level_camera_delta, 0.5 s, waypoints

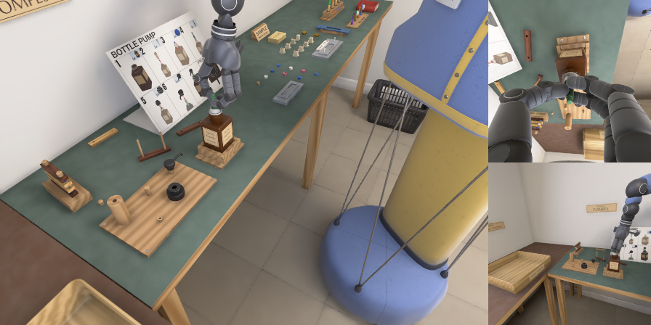R -96 469 732, -20 97 -11, 74 7 -66, 0, tips 0 -13 157, 15 4 157, -15 12 160. Base. Camera 651, -2 69 72, 100 3 0

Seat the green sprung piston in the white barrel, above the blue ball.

R500503500500500500508t500494500i500505500m500505500
